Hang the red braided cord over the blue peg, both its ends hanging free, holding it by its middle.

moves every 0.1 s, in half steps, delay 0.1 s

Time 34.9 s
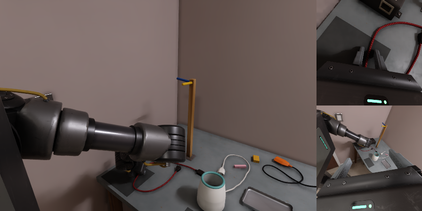C521 R529506264480540589583458537110e558523160 L474659435522579557594500465030e505571358

hold
hold
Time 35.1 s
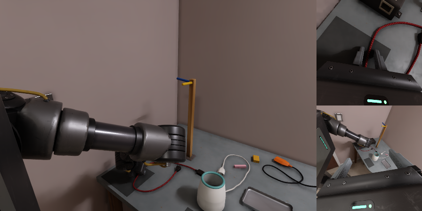C521 R529506264480540589583458537110e558523160 L474659435522579557594500465030e505571358

L500502500
L502492502
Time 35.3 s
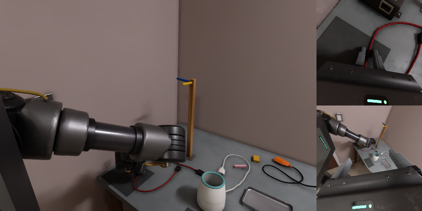C521 R529506264480540589583458537110e558523160 L474659435522579557594500465008e505571358

L502478502
L505456503
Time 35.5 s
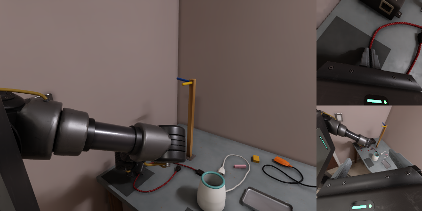C521 R529506264480540589583458537110e558523160 L474659435521579557594500465005e505570358

L507438503
L515418503502500500500
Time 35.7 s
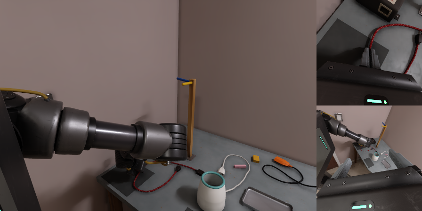C521 R529506264480540589583458537110e558523160 L475656435521579557594500465005e506568358

L524402508
L533392512504500499500
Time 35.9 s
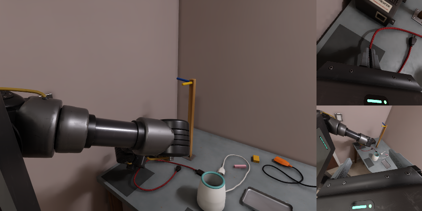C521 R529506264480540589583458537110e558523160 L476649435522579557594500465005e508564358

L542386517
L550386517504500497500e522402496
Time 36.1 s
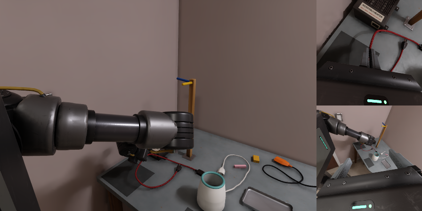C521 R529506264480540589583458537110e558523160 L479639436522578558594500465005e510557357

L557386520e521400492
L559392520e516406487
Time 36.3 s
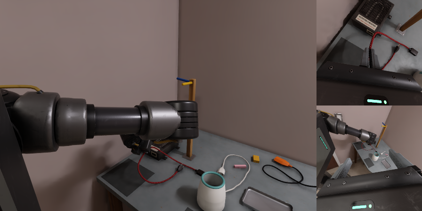C521 R529506264480540589583458537110e558523160 L483628438522578559594500465005e512548357

L561396521502500500500e512414479
L557404520504500499500e510422480
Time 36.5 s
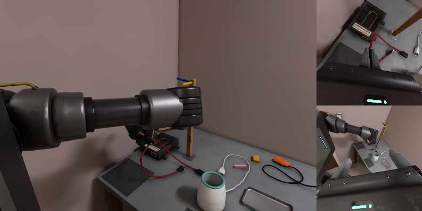C521 R529506264480540589583458537110e558523160 L489617440522577560594500465005e514539355

L550410517
L541414515504500499500
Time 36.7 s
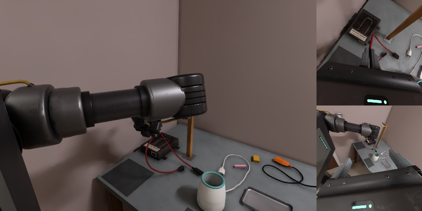C521 R529506264480540589583458537110e558523160 L495606442523576561594500465005e515528352

L535420514
L529424511502500498500
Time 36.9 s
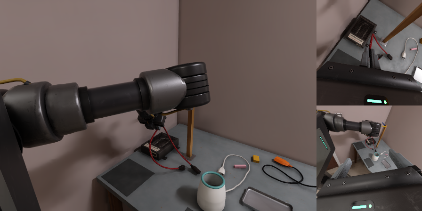C521 R529506264480540589583458537110e558523160 L498600443523576561594500465005e515525351

L526428509502500498500
L522432508
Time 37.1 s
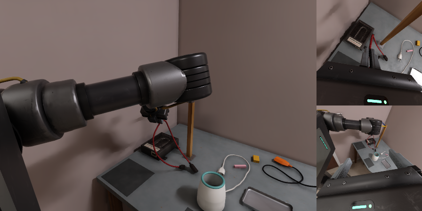C521 R529506264480540589583458537110e558523160 L501592444523575561594500465005e515521350

L520432507502500500500
L515434505502500500500
